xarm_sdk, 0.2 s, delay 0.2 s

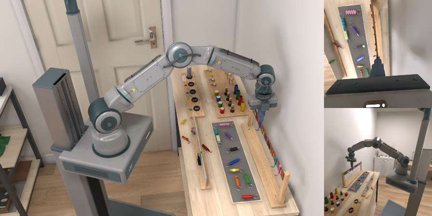R 645 294 203, 2 1 -100, 93 38 2, 0. Base. Camera 685 -926 1218, -30 73 -62, 94 32 -7
arm.set_servo_cartesian([645.4, 294.1, 202.9, 178.8, -0.3, 112.2])
arm.set_gripper_position(0)
base.move(0.0, 0.0, 0.0)

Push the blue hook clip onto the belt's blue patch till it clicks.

arm.set_servo_cartesian([602.8, 295.9, 236.9, 180.7, 1.0, 123.8])
arm.set_gripper_position(116)
base.move(0.3, 0.0, -0.1)
